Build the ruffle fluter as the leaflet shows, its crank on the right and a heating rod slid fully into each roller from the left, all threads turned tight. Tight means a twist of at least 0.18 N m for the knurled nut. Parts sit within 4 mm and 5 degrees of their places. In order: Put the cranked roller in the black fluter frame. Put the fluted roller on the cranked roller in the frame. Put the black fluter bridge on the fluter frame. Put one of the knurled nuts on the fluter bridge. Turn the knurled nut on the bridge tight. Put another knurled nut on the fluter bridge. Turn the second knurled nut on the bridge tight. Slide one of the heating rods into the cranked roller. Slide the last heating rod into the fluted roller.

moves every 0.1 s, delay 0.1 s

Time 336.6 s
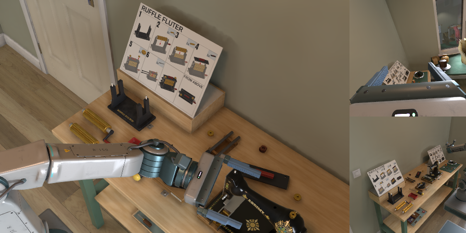C549 R546696364591507460459524412110e415664356

hold
B500500503
B501500511
B503500523
R500500501 B504500536
B506500547
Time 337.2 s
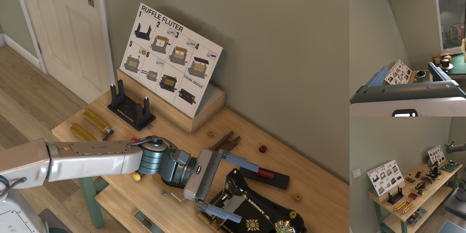C549 R546696369593507463463524410110e415664357

R500500501 B507500557
R500500501 B508500565
B508501572
B509501577
B509501581
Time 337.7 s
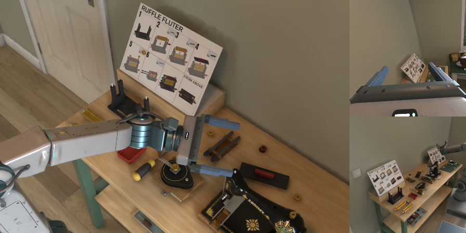C549 R540696401599507485483524404110e416664359

R500500501 B510501583
B510501584
B510501583
B509501580
B509501575
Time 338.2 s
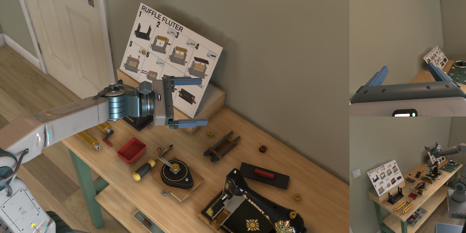C549 R522696439599507514512524404110e416664363

B508501568
B507501559
R500500499 B506501550
B505501540
R501500499 B503500529
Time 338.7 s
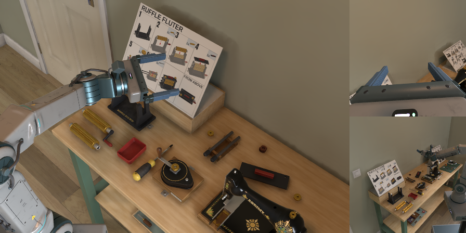C549 R502696463593507535533524408110e414664366

B502500517
R502500499
hold
hold
hold
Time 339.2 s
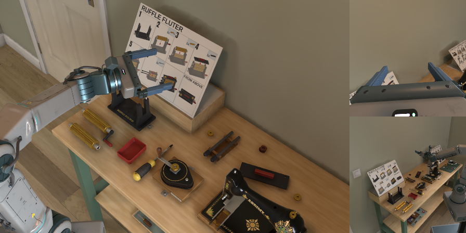C549 R498696467592507539537524410110e414664366

hold
hold
R500502501500500501500
R499507503502500503500
R497517507504499508500
R494529511506499513500
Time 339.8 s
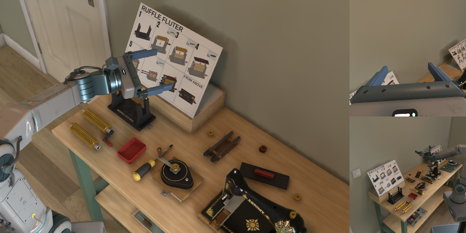C549 R498697467592508539536525410110e414664367

R492540514509500519500e502499514
R488550517512501524500e503499518
R483559518514503529500e506499521
R477567519516505534500e509499523
R471573520519508539500e512500526
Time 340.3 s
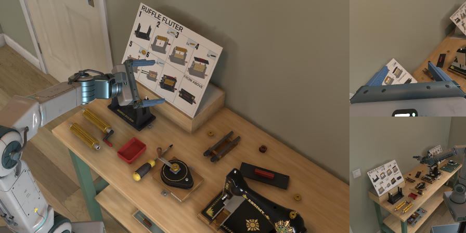C549 R492719475585533542521552417110e416664375

R463577520520512543500
R455578519521517547500
R448575517521522551500
R443569516521527553500e523506527
R439561517520532555500e528508526
